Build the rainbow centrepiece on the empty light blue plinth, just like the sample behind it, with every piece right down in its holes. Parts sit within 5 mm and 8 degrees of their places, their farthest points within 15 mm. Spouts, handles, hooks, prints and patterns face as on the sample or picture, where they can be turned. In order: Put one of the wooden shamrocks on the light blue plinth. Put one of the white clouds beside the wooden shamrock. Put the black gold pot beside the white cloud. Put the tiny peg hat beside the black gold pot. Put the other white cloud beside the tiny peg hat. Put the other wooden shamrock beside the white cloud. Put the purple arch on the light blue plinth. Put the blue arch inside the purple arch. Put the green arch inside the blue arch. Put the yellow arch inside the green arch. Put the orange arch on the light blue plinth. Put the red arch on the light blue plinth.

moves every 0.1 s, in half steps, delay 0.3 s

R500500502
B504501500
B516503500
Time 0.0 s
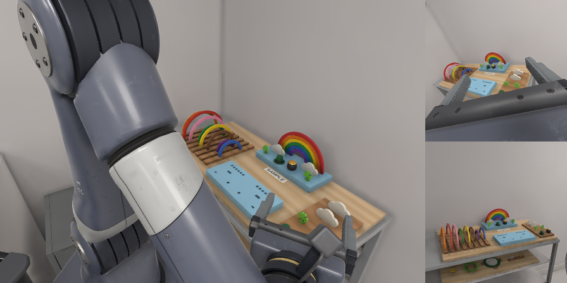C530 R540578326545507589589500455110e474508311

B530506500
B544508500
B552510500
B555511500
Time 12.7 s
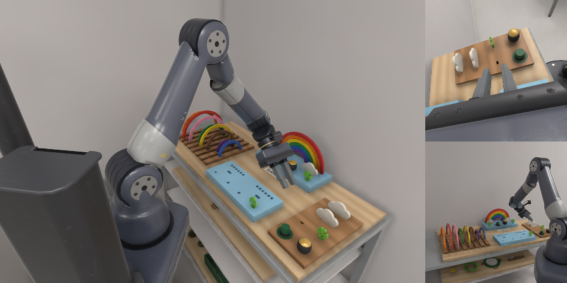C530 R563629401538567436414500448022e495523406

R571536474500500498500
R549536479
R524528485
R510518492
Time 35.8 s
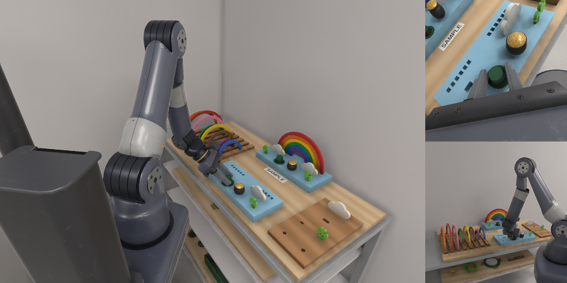C530 R516648435571569485479500402035e469524427

R506466496500502500500
R516450492500504500500
R538448485500510500484
R563454473498518500500
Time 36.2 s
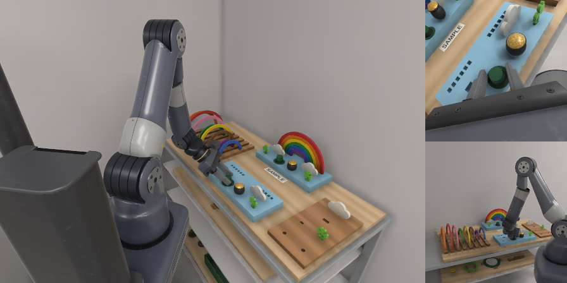C530 R516647435571569485479501402038e469523426

R583466466498522498500
R593476464498524498500
R597486462498526498500
R599494462498528498500
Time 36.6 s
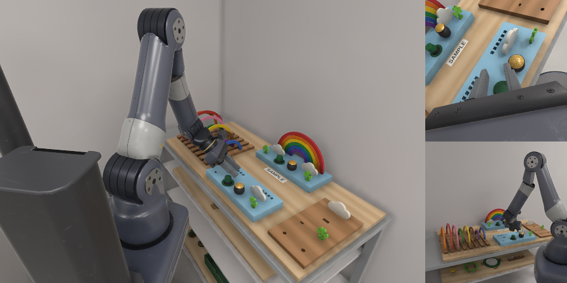C530 R524636431569569479471500404027e471517415

R597500462500526496500
R599504462500526496500
R597506462498526498500
R597508462498528498500
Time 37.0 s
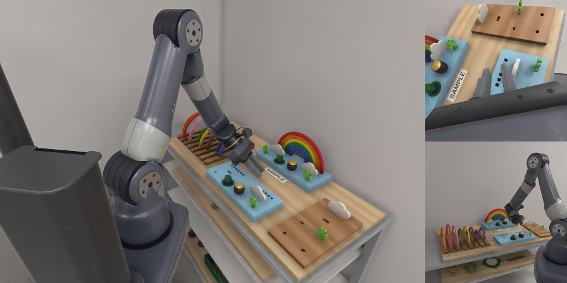C530 R545633423564568465453499412022e482518411

R597508464498526496500
R597508464498526496500
R593510464498526498500
R595512462498526498500
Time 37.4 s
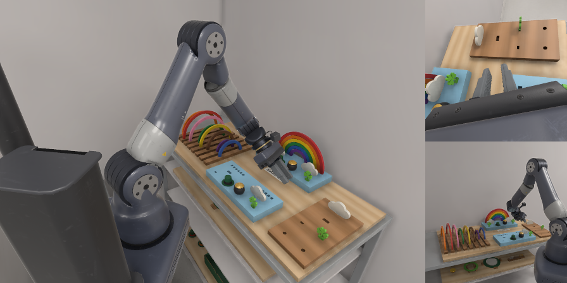C530 R566634415557567452436499423022e496525411

R589512464500522498500
R573512470500518498500
R557514477500514498500
R534514485498510498500
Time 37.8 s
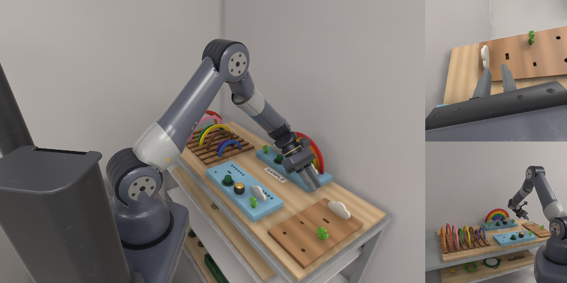C530 R587637406547565441422499437022e510536410

R516508490
R504502496500500498500
hold
hold
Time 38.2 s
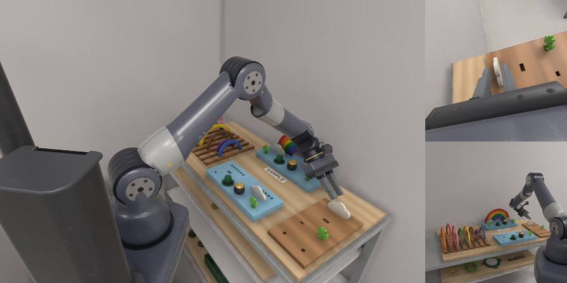C530 R600640401540565435415500447022e519546409

hold
hold
hold
R498498500
hold
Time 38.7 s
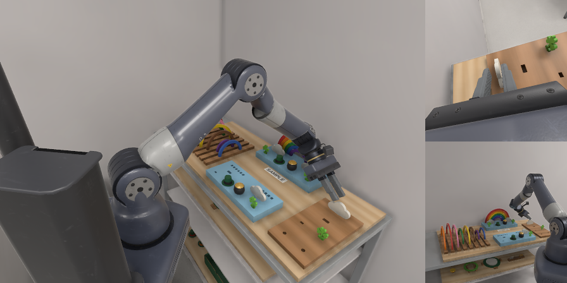C530 R600641400541565435415500447022e520546408

R498498500
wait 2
R500508496
R502518492
R506530486
R508536484500502500500
R506532486
R506522490
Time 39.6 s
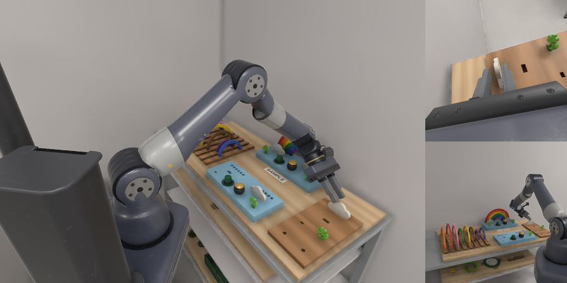C530 R601643400541565435415500447022e520547408

R502510494
hold
hold
R498498500500500500478
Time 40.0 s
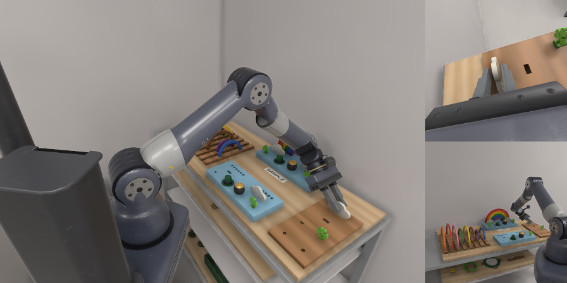C530 R602650397540565435415500448022e524552408

hold
hold
hold
hold
